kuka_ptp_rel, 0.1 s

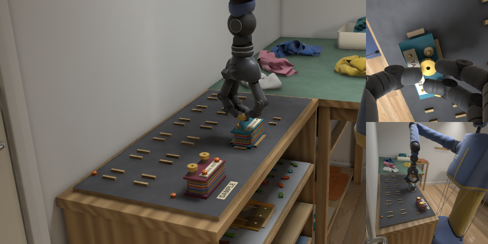R joints 108 27 -120 127 -64 0 -167, 575 -83 92, 0 0 -100, 99 -14 0, 8, tips 0 -18 159, 15 20 160, -15 5 158. Torso joints 699. Base. Camera -188 1099 617, 60 -72 -36, -78 -62 -6

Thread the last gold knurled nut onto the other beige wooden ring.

PTP_REL {A1 -0.14, A2 -0.59, A3 0.25, A4 -0.36, A5 -0.05, A6 0.13, A7 0.30}
GRIP(0.0)
